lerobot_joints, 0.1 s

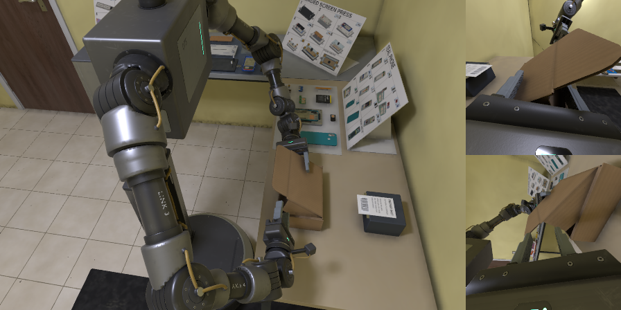R joints 31 50 -78 85 -15 49 -86, 394 -157 148, 3 99 -11, 40 -11 -91, 45. L joints 41 33 -102 82 12 28 -151, 427 38 113, 14 -98 -15, -96 -10 -26, 77. Torso joints 932. Base. Camera 376 -703 981, -15 67 -73, 99 16 -5
{"right_j1.pos": 31.1, "right_j2.pos": 49.6, "right_j3.pos": -78.1, "right_j4.pos": 84.7, "right_j5.pos": -15.3, "right_j6.pos": 49.2, "right_j7.pos": -86.1, "right_grip.pos": 41, "left_j1.pos": 41.5, "left_j2.pos": 32.6, "left_j3.pos": -101.9, "left_j4.pos": 82.4, "left_j5.pos": 12.2, "left_j6.pos": 27.7, "left_j7.pos": -151.4, "left_grip.pos": 70, "t1.pos": 932.2, "forward.pos": 0.0, "left.pos": 0.0, "turn_left.pos": 0.0}

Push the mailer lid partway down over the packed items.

{"right_j1.pos": 28.2, "right_j2.pos": 49.3, "right_j3.pos": -72.8, "right_j4.pos": 85.4, "right_j5.pos": -20.2, "right_j6.pos": 50.7, "right_j7.pos": -65.4, "right_grip.pos": 36, "left_j1.pos": 41.5, "left_j2.pos": 32.6, "left_j3.pos": -101.9, "left_j4.pos": 82.4, "left_j5.pos": 12.2, "left_j6.pos": 27.7, "left_j7.pos": -151.4, "left_grip.pos": 70, "t1.pos": 932.1, "forward.pos": -0.2, "left.pos": 0.0, "turn_left.pos": 0.0}
